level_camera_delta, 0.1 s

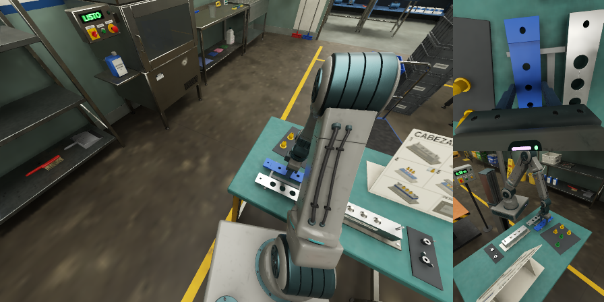R 299 663 410, 0 100 0, -49 0 -87, 54. Base. Camera 689, 0 78 63, 100 0 0

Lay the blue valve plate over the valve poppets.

R500495500500500500486 B500500500
